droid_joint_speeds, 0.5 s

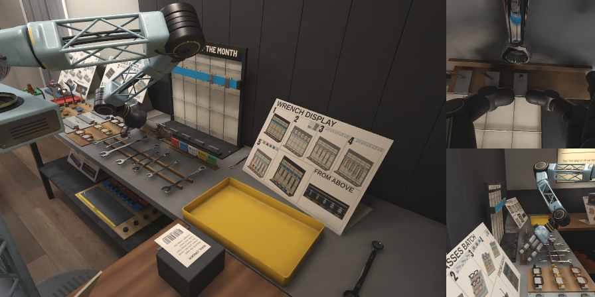R joints 39 80 50 135 -161 80 37, 655 53 898, 76 -11 -64, 14 99 0, 15, tips 0 -21 157, 30 107 170, 0 17 159, -30 107 170. Torso joints 654. Camera -171 -827 1437, 75 46 -48, 53 -84 3

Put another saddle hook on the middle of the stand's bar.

[0.10, -0.23, 0.20, 0.14, 0.23, -0.06, -0.06, 1.00, 0.000, -0.003, 0.003, 0.000, -0.015, 0.007, 0.000, 0.009, 0.006, 0.000, -0.013, 0.007, -0.002]
